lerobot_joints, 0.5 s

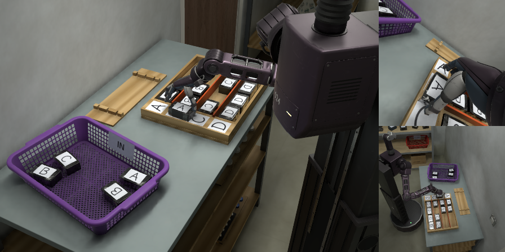R joints -38 22 45 117 33 -60 24, 245 -466 91, 12 9 -99, 71 -70 2, 81, tips 13 -16 101, 17 93 103, 4 95 103, -11 95 100, -23 91 84. Torso joints 810. Base. Camera 516 708 924, -20 -77 -61, -97 25 1
{"j1.pos": -37.5, "j2.pos": 22.1, "j3.pos": 44.9, "j4.pos": 117.4, "j5.pos": 33.3, "j6.pos": -59.7, "j7.pos": 24.3, "grip.pos": 100, "thumb_x.pos": 13.2, "thumb_y.pos": -15.8, "thumb_z.pos": 100.7, "index_x.pos": 17.1, "index_y.pos": 92.6, "index_z.pos": 102.8, "middle_x.pos": 3.7, "middle_y.pos": 94.7, "middle_z.pos": 102.5, "ring_x.pos": -10.9, "ring_y.pos": 95.1, "ring_z.pos": 99.8, "little_x.pos": -23.1, "little_y.pos": 90.7, "little_z.pos": 83.8, "t1.pos": 810.2, "forward.pos": 0.0, "left.pos": 0.0, "turn_left.pos": 0.0}

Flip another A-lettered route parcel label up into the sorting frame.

{"j1.pos": -36.8, "j2.pos": 20.9, "j3.pos": 43.3, "j4.pos": 114.7, "j5.pos": 31.9, "j6.pos": -56.7, "j7.pos": 23.1, "grip.pos": 100, "thumb_x.pos": 13.1, "thumb_y.pos": -15.9, "thumb_z.pos": 100.6, "index_x.pos": 17.3, "index_y.pos": 94.8, "index_z.pos": 100.9, "middle_x.pos": 3.8, "middle_y.pos": 95.2, "middle_z.pos": 102.4, "ring_x.pos": -10.9, "ring_y.pos": 95.3, "ring_z.pos": 99.8, "little_x.pos": -24.0, "little_y.pos": 92.6, "little_z.pos": 82.8, "t1.pos": 810.2, "forward.pos": -0.2, "left.pos": -0.2, "turn_left.pos": 0.0}
